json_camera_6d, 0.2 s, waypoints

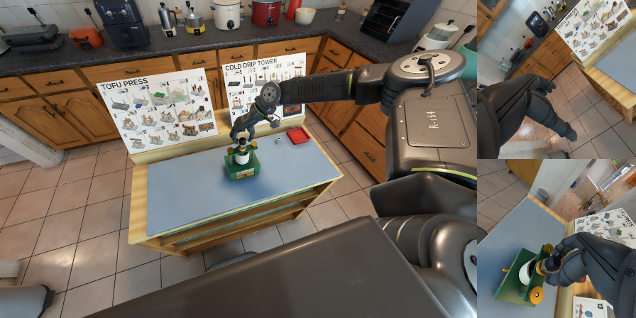R 18 -72 619, 3 58 81, -100 8 -2, 36, tips 12 14 105, 20 63 105, 5 63 105, -8 34 51, -18 33 47. L -546 125 252, 0 58 81, 29 78 -56, 81, tips 13 10 103, 18 -89 104, 3 -89 105, -11 -90 102, -24 -88 86. Base. Head -17 54. Camera 1465, 0 -58 -81
{"right": {"position": [0.018, -0.072, 0.619], "rotation": [0.078, 0.809, -0.583, -0.997, 0.080, -0.022], "gripper": 0.036, "thumb": [0.012, 0.014, 0.105], "index": [0.020, 0.063, 0.105], "middle": [0.005, 0.063, 0.105], "ring": [-0.008, 0.034, 0.051], "little": [-0.018, 0.033, 0.047]}, "left": {"position": [-0.546, 0.125, 0.252], "rotation": [0.956, -0.240, 0.170, 0.294, 0.777, -0.557], "gripper": 0.081, "thumb": [0.013, 0.010, 0.103], "index": [0.018, -0.089, 0.104], "middle": [0.003, -0.089, 0.105], "ring": [-0.011, -0.090, 0.102], "little": [-0.024, -0.088, 0.086]}, "base": [0.000, 0.000, 0.000], "head": [-0.299, 0.949]}

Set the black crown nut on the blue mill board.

{"right": {"position": [0.015, -0.072, 0.617], "rotation": [-0.293, 0.779, -0.554, -0.956, -0.237, 0.173], "gripper": 0.036, "thumb": [0.012, 0.015, 0.105], "index": [0.020, 0.063, 0.105], "middle": [0.005, 0.063, 0.105], "ring": [-0.008, 0.034, 0.054], "little": [-0.018, 0.033, 0.048]}, "left": {"position": [-0.548, 0.126, 0.253], "rotation": [0.956, -0.240, 0.169, 0.294, 0.777, -0.557], "gripper": 0.081, "thumb": [0.013, 0.010, 0.103], "index": [0.018, -0.089, 0.104], "middle": [0.003, -0.089, 0.105], "ring": [-0.011, -0.090, 0.102], "little": [-0.024, -0.088, 0.086]}, "base": [0.000, 0.000, -0.001], "head": [-0.298, 0.949]}
